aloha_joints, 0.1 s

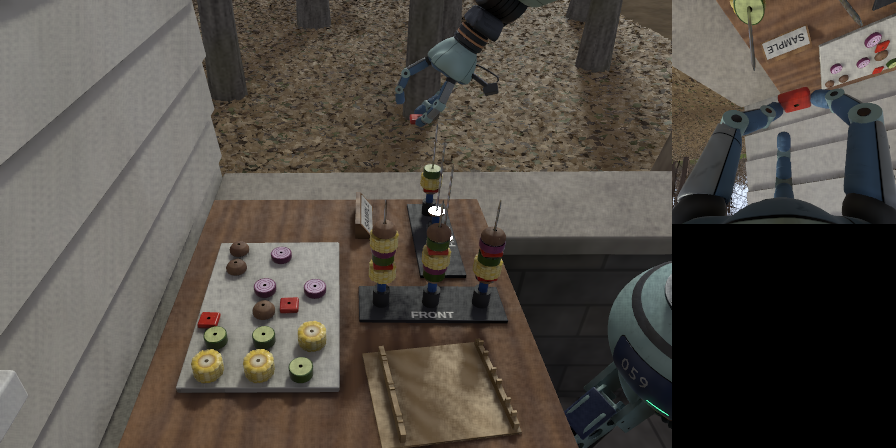R joints 80 16 98 47 52 -120, 205 -522 261, 48 -23 -85, 86 32 40, 43, tips 0 -10 147, 35 21 147, -33 19 147. Torso joints 211. Base. Camera 724 314 656, -31 -76 -57, -92 38 -1
[1.399, 0.285, 1.719, 0.816, 0.909, -2.092, 0.30, 0.000, -0.010, 0.147, 0.035, 0.021, 0.147, -0.033, 0.019, 0.147, 0.211, 0.000, 0.000, 0.000]

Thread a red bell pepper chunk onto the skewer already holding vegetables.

[1.476, 0.274, 1.717, 0.804, 0.960, -2.141, 0.28, 0.000, -0.009, 0.147, 0.033, 0.019, 0.147, -0.033, 0.019, 0.147, 0.211, 0.000, 0.000, 0.000]
